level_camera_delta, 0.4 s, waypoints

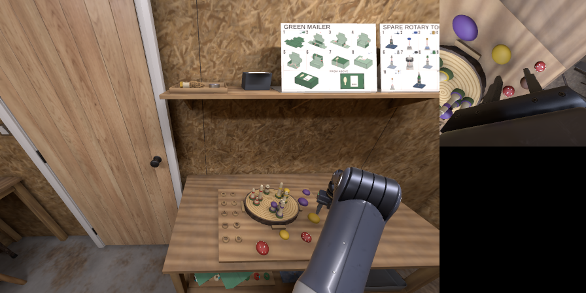R 516 644 466, -1 100 0, 84 0 -54, 48. Base. Camera 760, 0 49 87, 100 0 0

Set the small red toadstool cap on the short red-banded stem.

R545547438500483500500 B500500500
